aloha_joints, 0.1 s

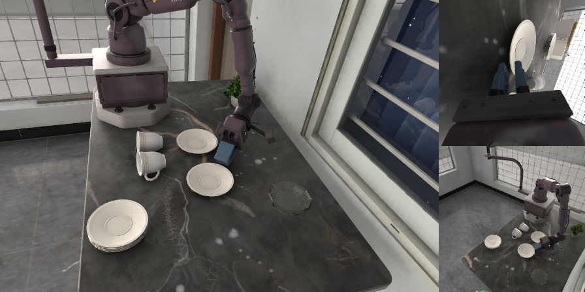R joints -48 65 3 101 103 -60 74, 346 193 779, 58 -58 -57, 41 -40 82, 14. Camera 911 -66 1302, -73 31 -61, 33 94 9
[-0.843, 1.135, 0.058, 1.759, 1.799, -1.053, 1.288, 0.15]

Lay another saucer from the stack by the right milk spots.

[-0.844, 1.053, 0.066, 1.825, 1.791, -1.048, 1.272, 0.21]
